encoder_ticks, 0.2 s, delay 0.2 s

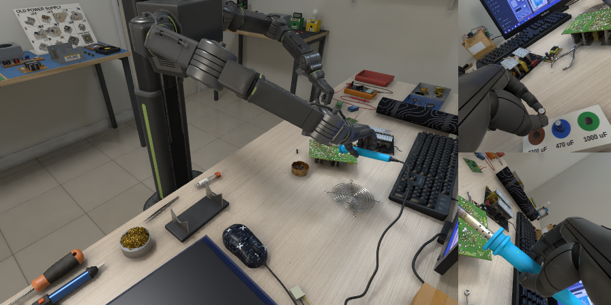R joints 90 26 -125 53 13 29 66, 706 -117 117, 40 24 -88, 32 87 39, 16, tips 13 23 104, 17 51 106, 4 51 106, -10 51 103, -23 47 92. L joints 59 66 -82 105 64 -27 32, 529 224 64, 4 -30 -95, -94 31 -14, 0, tips 13 -30 105, 13 -49 106, 6 -37 57, -8 -35 51, -18 -34 46. Torso joints 668. Base. Camera 689 -849 553, -39 72 -57, 88 48 -1
3073,2345,631,2655,2193,2375,2802,16,13,23,104,17,51,106,4,51,106,-10,51,103,-23,47,92,2722,2796,1118,3240,2780,1742,2414,0,13,-30,105,13,-49,106,6,-37,57,-8,-35,51,-18,-34,46,668,0,0,2048

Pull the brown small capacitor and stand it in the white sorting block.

3072,2344,631,2654,2193,2375,2801,1,11,37,99,17,42,103,4,48,104,-10,49,102,-23,48,92,2686,2794,1134,3107,3235,1792,2123,0,13,-36,103,14,-43,105,6,-37,57,-9,-34,51,-18,-34,45,669,0,0,2048
